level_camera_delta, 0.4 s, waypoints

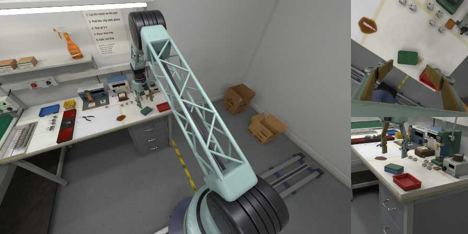R -271 778 890, 2 100 -1, 65 -1 76, 120. Camera 896, 0 74 68, 100 0 0

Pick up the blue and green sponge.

R476536501501495502500
